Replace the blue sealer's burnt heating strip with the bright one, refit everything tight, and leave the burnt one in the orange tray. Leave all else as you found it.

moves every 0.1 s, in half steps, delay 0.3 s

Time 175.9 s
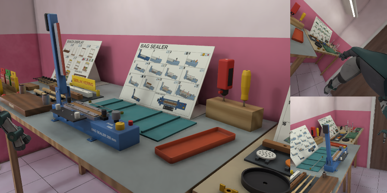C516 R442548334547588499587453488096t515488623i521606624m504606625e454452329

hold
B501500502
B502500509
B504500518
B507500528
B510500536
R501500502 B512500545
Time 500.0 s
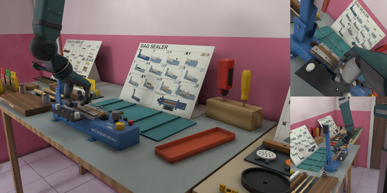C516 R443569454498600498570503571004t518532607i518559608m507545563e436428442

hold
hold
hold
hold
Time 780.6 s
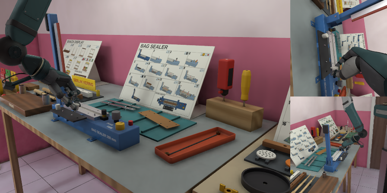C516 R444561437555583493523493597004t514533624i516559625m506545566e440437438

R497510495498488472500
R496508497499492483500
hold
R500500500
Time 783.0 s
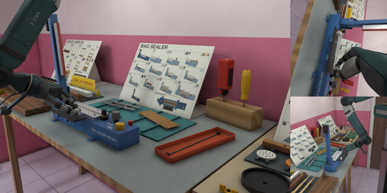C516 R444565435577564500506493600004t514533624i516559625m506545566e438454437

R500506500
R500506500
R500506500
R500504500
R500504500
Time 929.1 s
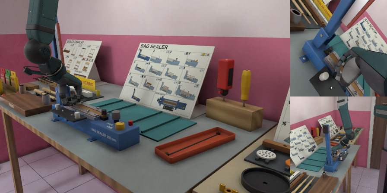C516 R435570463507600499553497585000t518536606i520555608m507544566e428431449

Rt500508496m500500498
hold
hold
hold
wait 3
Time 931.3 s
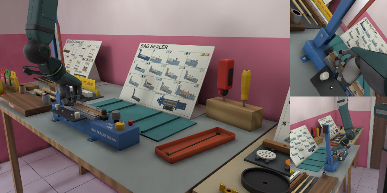C516 R435570463507600499553497585000t513538607i526552608m507544568e428431449

Rt506509494
hold
Rt505510494
Ri495493495
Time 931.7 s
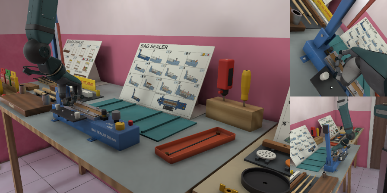C516 R435570463507600499553497585000t517537607i526552608m507544569e428431449

Rt502498499i493503500
Rt502497499i493505500
Rt502496499i496505499
Rt499497500i501504500
Rt494499500i505502500
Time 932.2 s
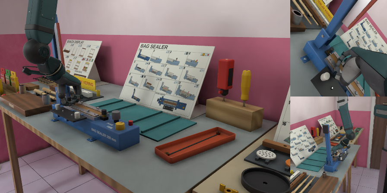C516 R434570464507600499552497585000t520536607i520555609m507544569e428431449

Rt490501500i508498500
Rt490502500i507497500
Rt495503500i503495499
Rt502507499i498492498
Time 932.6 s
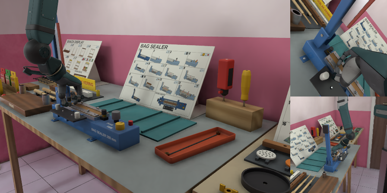C516 R435570463507600499553497585003t518534606i522559609m507544569e428431449

Rt507510497i495489496
Rt508509497i495491496
Ri495492495
Rt506508496
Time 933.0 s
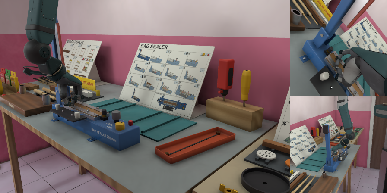C516 R435570463507600499553497585000t512538606i526552608m507544569e428431449

hold
Rt506509495i499491494
Rt506509494
Ri498491493
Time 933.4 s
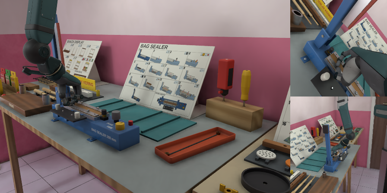C516 R434570464507600499552497585000t515537607i522554610m507544569e428431449

Rt504510494
hold
Rt502509495i499490494
Rt502506496i500494496
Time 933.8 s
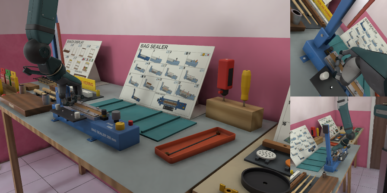C516 R434570463507600499553497585000t519537607i524554609m507544569e428431449

Rt501500498i498501498
Rt502497499i498505499
Rt501497500
Rt499497500
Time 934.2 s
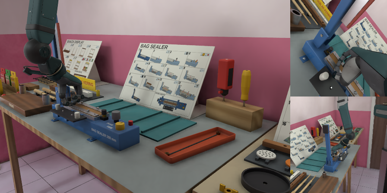C516 R435570463507600499553497585000t520536607i520555609m507544569e428431449

Ri501501500
Rt497499500i502500500
Rt500500501i499500500
Rt500500501i499501500m500499503
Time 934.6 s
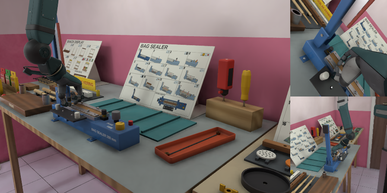C516 R435570463507600499553497585003t520534606i519559608m507544569e428431449

Rt499500501i498502500m500499505
Rt498499500
R505490496501504502500i499502500
R512474488502510504500
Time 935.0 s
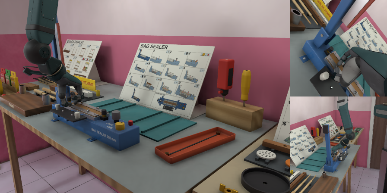C516 R435570463507600499553497585004t519533607i518560608m507544572e428431449

R524470476505518506500t500499500
R535480466506528508500
R542490458507534510500
R546492456509534509500
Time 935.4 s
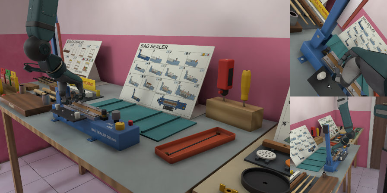C516 R436567462505600500557497582005t518532606i518562608m507543574e429429448

R545492455509534509500
R542494454509534509500
R540494457508532507500
R536496463507528506500
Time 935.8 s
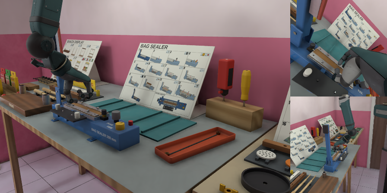C516 R445565453499600506576497565006t518532607i518562608m507543574e438426440

R526496475506518504500
R511498486503508501500
hold
hold
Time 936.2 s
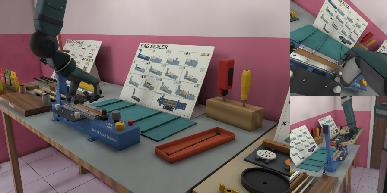C516 R452564446496599512587498549006t518532607i518562608m507543574e444426433

R502504499
R502516499
R500528500500500500500
R501534502
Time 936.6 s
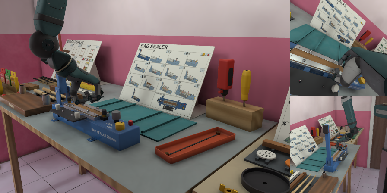C516 R452564445496599512588498548006t518532607i518562608m507543574e444426433

R500530500
R502518499
hold
hold
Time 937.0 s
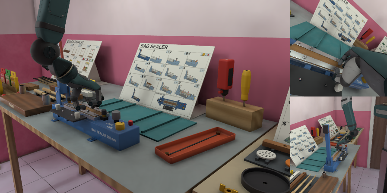C516 R452569446496599512588498548006t518532607i518562608m507543574e445431433

hold
Rt500505500i501495500
hold
Ri501495500
Rt500498500i500495500
Ri500495500
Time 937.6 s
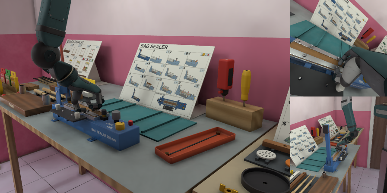C516 R452571445496599512588498548005t518532607i518562608m507543574e445433433

Ri500497500
Rt500501499i500498498
Rt501504498i501497497m500500497
Rt501506497i501496496
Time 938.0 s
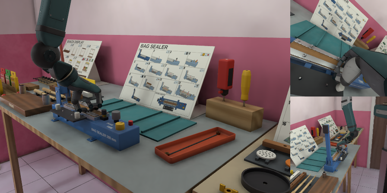C516 R452571446496599512588498548001t518533607i519555609m507543574e445433433

Rm500500497
Rt500505498i501494497m500500497
Rm500500497
Rm500500497
Rm500500497
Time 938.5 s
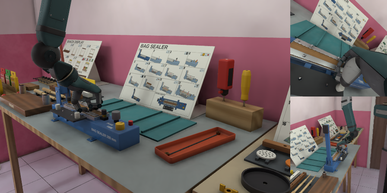C516 R452571445496599512588498548000t518536605i519555607m507544571e445433433

Rm500500497
hold
Rm500500497
hold
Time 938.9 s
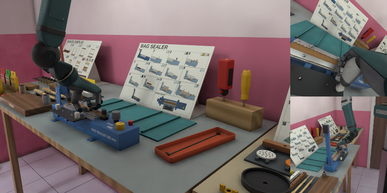C516 R452571445496599512588498548000t518536606i519554608m507544566e445433433

hold
Rm500501498
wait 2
Rt501503498i501498498m500499502
Rt500498500i500504500m500499503
Rt499498500i501505500m500499504
Rt496498500i503503500m500500503
Rt493500500i506500500m500500503
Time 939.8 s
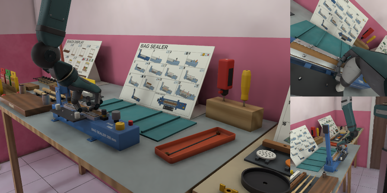C516 R452571445496599512588498548000t518536605i519554608m507544563e445433433

Rt492501500i507497500
Rt494502500i505496500m500500502
Rt499504499i501495499
Rt504507499i497493498
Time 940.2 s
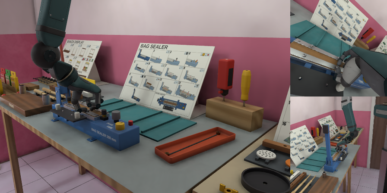C516 R452571445496599512588498548002t514534605i522558607m507544567e445433433

Rt506508498i495492497m500500501
Rt506505499
hold
Rm500500501
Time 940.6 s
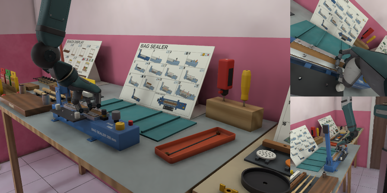C516 R452571445496599512588498548000t510538605i526553607m507544569e445433433

Rt506505497i496494496
Rt507505497
hold
Rt506507496
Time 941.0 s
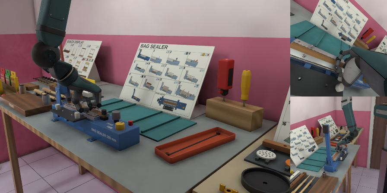C516 R453570445496599512588498548000t511538606i525553608m507544570e445433433

hold
Rt505507496i499493496
Rt503499499i498501499
Ri498504499
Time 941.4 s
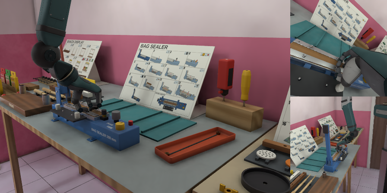C516 R453570445496599512588498548000t515536607i521554608m507544571e445433433

Rt502498499i500505500
Rt498498499i502503500
Rt494499500i505501500
Rt491501500i508498500
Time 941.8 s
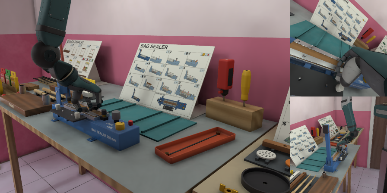C516 R452570445496599512588498548000t518535606i519556608m507544571e445433433

Rt492502500i507497500
Rt496503500i503496500
Rt502505499i498493498
Rt506508498i495491497
